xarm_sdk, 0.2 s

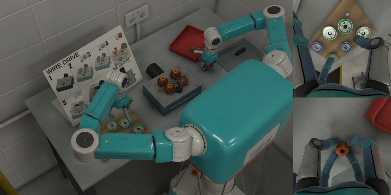R 379 -272 17, 0 0 -100, -9 -100 1, 31, tips 0 -22 124, 22 0 123, 0 22 123, -22 0 123. L 388 276 142, 0 0 -100, -9 -100 0, 60, tips 0 37 124, 93 0 111, 0 -36 123, -92 0 112. Base. Camera -376 769 1453, 46 -38 -80, -66 -75 -1
right.set_servo_cartesian([379.1, -271.8, 16.7, 179.7, 0.2, -4.9])
right.set_gripper_position(209)
right.move_thumb(0.0, -22.5, 123.6)
right.move_index(21.9, 0.0, 122.6)
right.move_middle(0.0, 22.0, 123.1)
right.move_ring(-22.3, 0.0, 122.7)
left.set_servo_cartesian([388.0, 276.3, 142.0, 179.9, -0.1, -4.9])
left.set_gripper_position(406)
left.move_thumb(0.0, 37.1, 123.5)
left.move_index(93.2, 0.0, 111.3)
left.move_middle(0.0, -36.5, 123.4)
left.move_ring(-92.1, 0.0, 112.1)
base.move(0.0, 0.0, 0.0)

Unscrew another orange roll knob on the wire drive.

right.set_servo_cartesian([379.2, -271.8, 16.9, 179.7, 0.2, -4.9])
right.set_gripper_position(249)
right.move_thumb(0.0, -25.4, 122.8)
right.move_index(24.5, 0.0, 122.6)
right.move_middle(0.0, 25.8, 122.3)
right.move_ring(-24.7, 0.0, 122.6)
left.set_servo_cartesian([388.1, 276.4, 142.0, 180.0, -0.1, -4.9])
left.set_gripper_position(407)
left.move_index(96.1, 0.0, 108.4)
left.move_middle(0.0, -36.8, 123.5)
left.move_ring(-95.9, 0.0, 108.3)
